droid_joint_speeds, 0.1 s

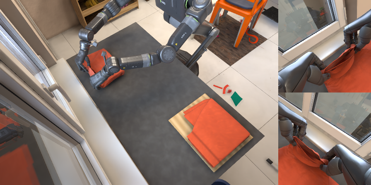R joints 73 14 -53 53 52 -52 19, 731 -78 48, 4 24 -97, 97 22 9, 3, tips 16 36 125, 22 54 127, 3 53 126, -13 47 122, -27 49 109. L joints 71 9 -43 49 44 -54 14, 735 60 47, 3 -24 -97, -97 23 -9, 2, tips 17 -31 125, 20 -48 125, 5 -49 125, -12 -48 121, -28 -49 109. Torso joints 187. Base. Camera 862 778 1009, -25 -44 -86, -79 61 -8

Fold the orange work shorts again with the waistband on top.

[-0.01, 0.02, 0.00, 0.07, -0.02, -0.03, 0.05, 1.00, 0.000, 0.000, 0.000, 0.000, 0.000, 0.000, 0.000, 0.000, 0.000, 0.000, 0.000, 0.000, 0.000, 0.000, 0.000, -0.02, 0.04, 0.00, 0.12, -0.02, -0.06, 0.06, 1.00, 0.000, 0.000, 0.000, 0.000, 0.000, 0.000, 0.000, 0.000, 0.000, 0.000, 0.000, 0.000, 0.000, 0.000, 0.000, 0.000, 0.000, 0.000, 0.00]
